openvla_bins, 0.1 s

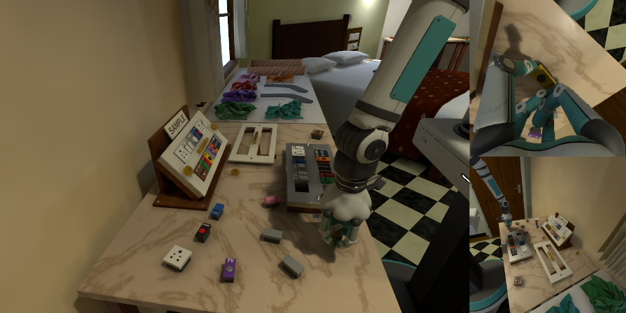R 243 187 578, 4 86 51, -49 46 -74, 38, tips 0 -42 146, -20 7 90, 9 17 148, -9 17 148, 14 4 117. Base. Camera 1294, -5 -86 -51

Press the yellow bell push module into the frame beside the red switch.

123 106 135 129 144 138 37 128 129 127 128 128 128 128 128 128 128 128 128 128 128 128 128 128 128
